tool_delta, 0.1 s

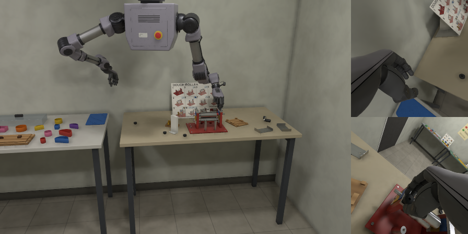R 333 660 2072, 0 100 -1, 21 -1 -98, 22, tips 11 28 124, 22 64 125, 5 65 125, -12 43 56, -28 40 51. L -473 511 2149, 0 100 1, -46 1 -89, 31, tips 15 -24 124, 23 -70 125, 5 -70 125, -13 -70 121, -33 -71 109. Base. Camera 822, 0 34 94, 100 0 0

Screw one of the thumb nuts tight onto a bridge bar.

R499500500500500485504t500497500i500503500m500503500r500499500l500500500 L500500500500500500501t500500500i500500500m500500500r500500500l500500500 B500500500
